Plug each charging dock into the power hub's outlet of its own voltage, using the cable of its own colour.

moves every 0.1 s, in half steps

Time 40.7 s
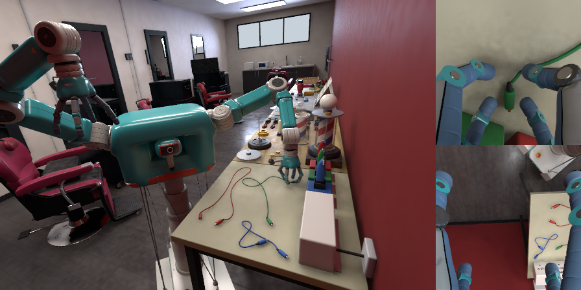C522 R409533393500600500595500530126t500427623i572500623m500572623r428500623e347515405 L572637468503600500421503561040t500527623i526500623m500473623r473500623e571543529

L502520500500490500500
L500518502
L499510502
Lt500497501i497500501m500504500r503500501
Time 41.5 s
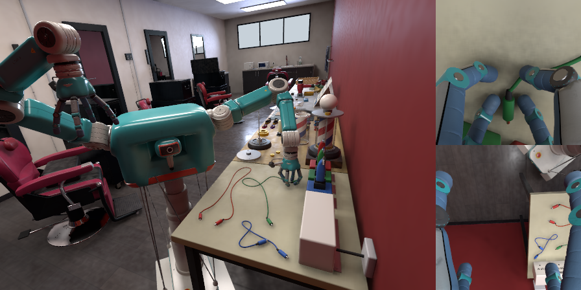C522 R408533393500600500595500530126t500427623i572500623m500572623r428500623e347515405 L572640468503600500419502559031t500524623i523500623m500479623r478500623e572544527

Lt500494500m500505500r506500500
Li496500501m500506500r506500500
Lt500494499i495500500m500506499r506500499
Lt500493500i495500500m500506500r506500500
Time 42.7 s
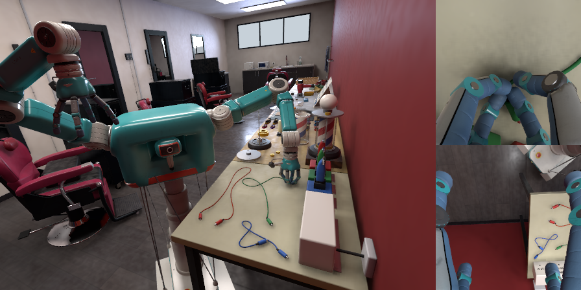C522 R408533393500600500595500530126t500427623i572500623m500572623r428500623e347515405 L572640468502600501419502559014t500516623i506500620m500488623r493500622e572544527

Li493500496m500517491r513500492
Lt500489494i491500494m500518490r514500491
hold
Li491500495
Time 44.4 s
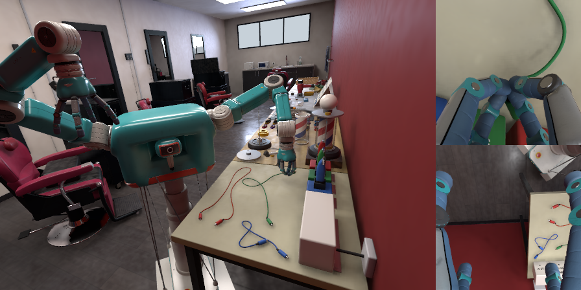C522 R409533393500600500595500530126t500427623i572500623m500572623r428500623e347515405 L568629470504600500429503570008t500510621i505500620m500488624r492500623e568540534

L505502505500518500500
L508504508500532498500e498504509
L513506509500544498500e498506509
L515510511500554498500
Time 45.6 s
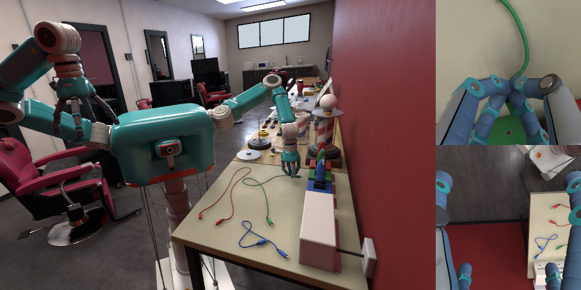C522 R409533393500600500595500530126t500427623i572500623m500572623r428500623e347515405 L575634474506600494497506600008t500510621i505500620m500488624r492500623e567540537

hold
L501498489
L505498480
L508498473498500499500
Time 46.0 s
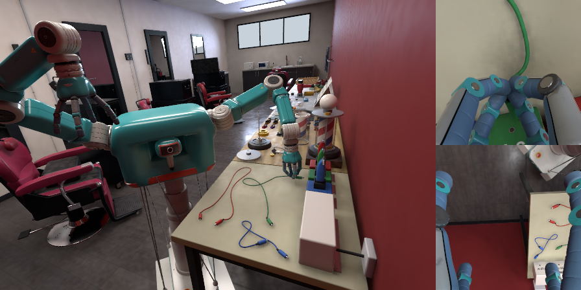C522 R409533393500600500595500530126t500427623i572500623m500572623r428500623e347515405 L576634471506600494497506600008t500510621i505500620m500488624r492500623e568541536

L508500473
L509498479500500498500
L511498485
L510498491
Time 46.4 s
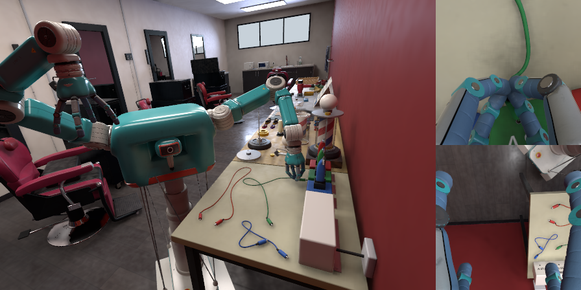C522 R409533393500600500595500530126t500427623i572500623m500572623r428500623e347515405 L578634467507600494497507600008t500510621i505500620m500488624r492500623e570542532

L511498495498500499500
L509496496495500497500
L510494498495500495500t500498499i498500499m500512495r509500496
L514492497494500493500t500497498i496500498m500514493r510500494
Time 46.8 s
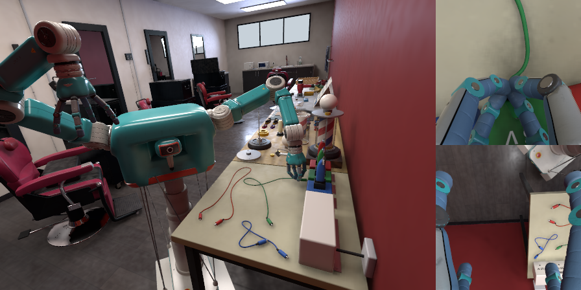C522 R408533393500600500595500530126t500427623i572500623m500572623r428500623e347515405 L579634466509599491497509600007t500509621i505500620m500489624r493500623e570542532

L517494494t500496498i494500497m500515492r512500493
L520494491497500497500t500495497i493500496m500517491r513500492
L522494490t500495497i492500495m500518490r514500491
L526494489t500499500i497500499m500512495r508500496
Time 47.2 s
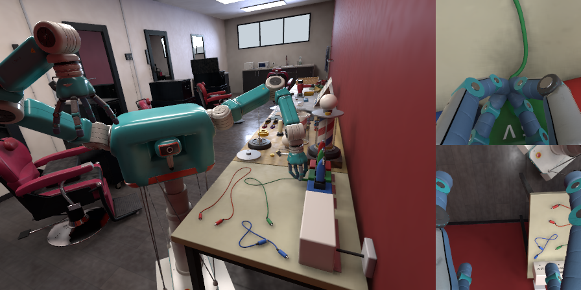C522 R408533393501600500595500530126t500427623i572500623m500572623r428500623e347515405 L581633465509599490498510599006t500508621i505500620m500489624r494500623e570542532

L530494488
hold
Lt500498499m500512494
L528496487i496500498r508500495
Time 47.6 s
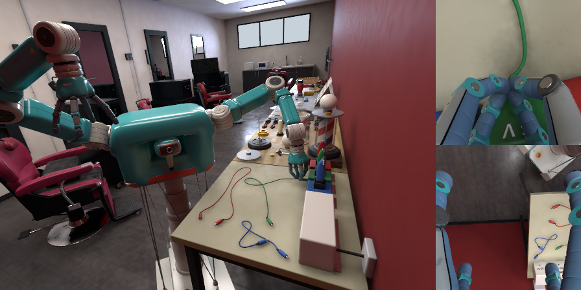C522 R408533393501600499595500530126t500427623i572500623m500572623r428500623e347515405 L581633465509599491498509600007t500509622i506500621m500489624r494500623e570542531

hold
Lt500497499
L520496491
L511496495
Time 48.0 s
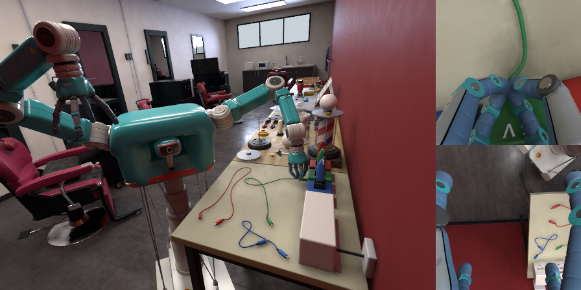C522 R408533393501600500595500530126t500427623i572500623m500572623r428500623e347515405 L581633465509599491498510600007t500509622i506500621m500489624r494500623e570542531

L504496499m500513494
L499496502
L498496500
hold
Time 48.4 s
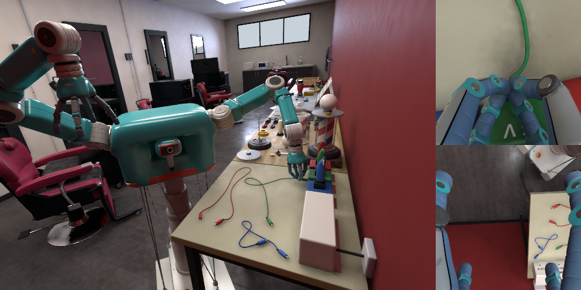C522 R409533393500600500595500530126t500427623i572500623m500572623r428500623e347515405 L580633466511599490497511599007t500509622i505500621m500489624r493500623e569541533

hold
L500498500t500499499i498500499m500511495r507500496
Lt500504500i505500501m500503497r499500498
Lt500510501i513500502m500494498r489500499
Lt500511502i515500503m500491499r486500500
Lt500508501i512500502m500490499r486500501
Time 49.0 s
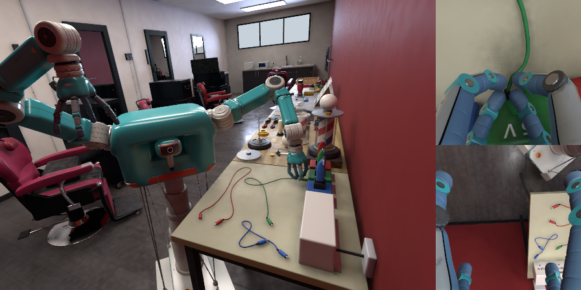C522 R409533393500600500595500530126t500427623i572500623m500572623r428500623e347515405 L580633465511599489497511599015t500515622i512500622m500487623r489500622e569541533

Lm500493500r487500501
Lm500497500r490500501
Lr496500501
hold
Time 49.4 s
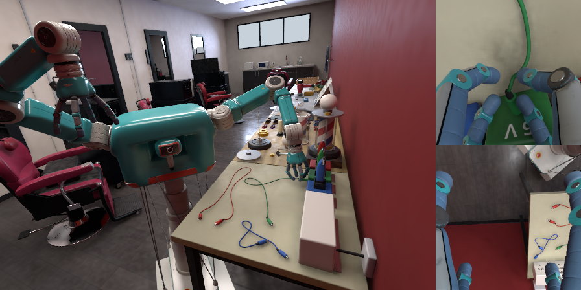C522 R408533393500600500595500530126t500427623i572500623m500572623r428500623e347515405 L580633465511599489497511599028t500521623i521500623m500479623r479500622e569541533

hold
L497480505
L490464502t500505500i505500500m500495500r492500501
L473456490502506501500t500506500i506500500m500494500r494500500
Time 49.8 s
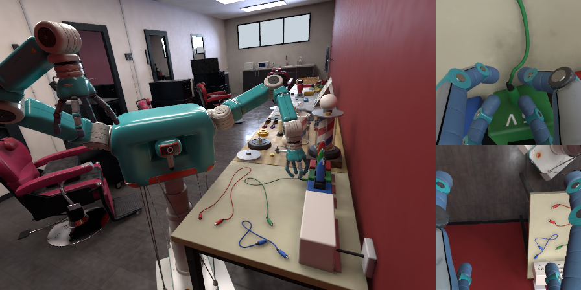C522 R409533393500600500595500530126t500427623i572500623m500572623r428500623e347515405 L579628466511599489498511599032t500523623i523500623m500477623r475500623e568540535

L455458470502512501500r496500500
L441476445503520503500r499500500
L432500424503524505500
L429510415505526503500r501500500
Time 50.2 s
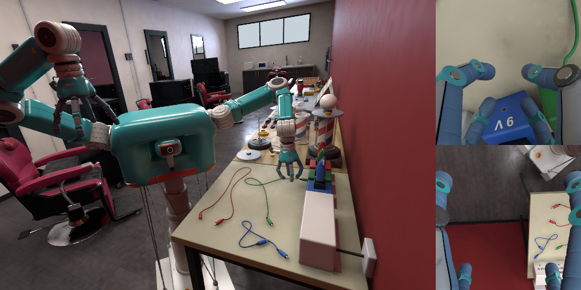C522 R409533393500600500595500530126t500427623i572500623m500572623r428500623e347515405 L567624455508599490511509599040t500527623i526500623m500473623r473500623e572543526

L427512413505528503500
L427510415503526503500e520524390
L429510415503526503500e508518383
L429510415505528503500
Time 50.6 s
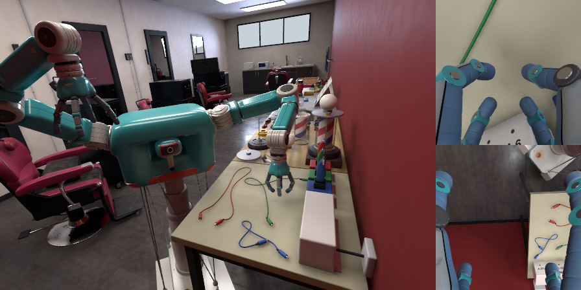C522 R409533393500600500595500530126t500427623i572500623m500572623r428500623e347515405 L549628433503600493533505594040t500527623i527500623m500473623r473500623e577548502

L430510417505526503500
L435508421502524501500
L442508434502522501500
L457504451502516501500
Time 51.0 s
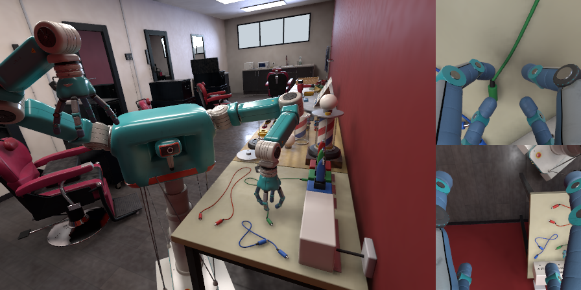C522 R409533392500600500595500530126t500427623i572500623m500572623r428500623e347515405 L535630417501600496549503587040t500527623i527500623m500473623r473500623e573553479

L471502468502510501500
L485500483
hold
hold
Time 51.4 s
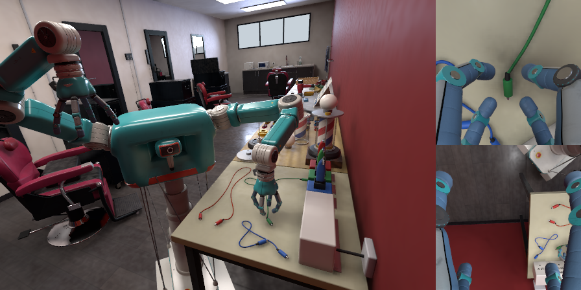C522 R409533392500600500595500530126t500427623i572500623m500572623r428500623e347515405 L533631414500600497552502586040t500527623i527500623m500473623r473500623e571555473

hold
hold
L500506500500506500500t500497500i497500500m500503500r503500500
L500516500500512500500t500497499i495500498m500504499r505500498
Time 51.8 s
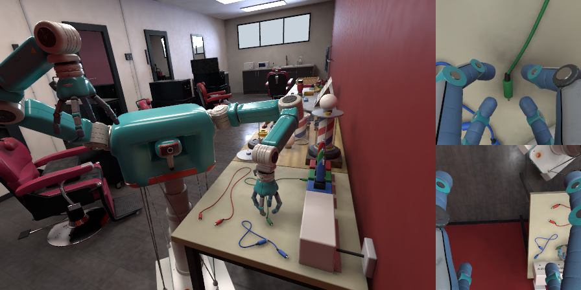C522 R409533393500600500595500530126t500427623i572500623m500572623r428500623e347515405 L533632414500600497554502584038t500525623i526500623m500474623r475500623e571555473

L501522498500516500500t500498500i497500500m500503500r502500500
L501526498500516500500t500497500i495500499m500504499r505500499
L502526500500512498500t500494498i491500497m500509497r510500497
L500522500498506499500t500499500i498500500m500502500r502500500
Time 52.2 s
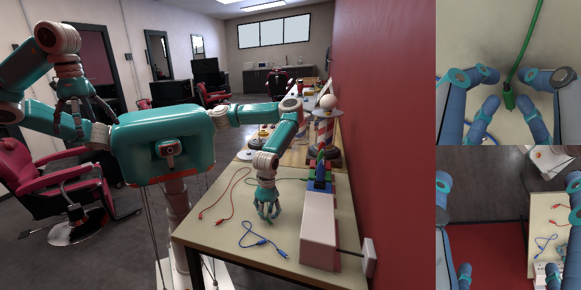C522 R409533392500600500595500530126t500427623i572500623m500572623r428500623e347515405 L533637413501600497562502579030t500522622i520500622m500479622r480500622e571558471

L498518500t500502501i503500501m500498501r497500501
L500514502500502500500r494500502
L500508502
Li503500501
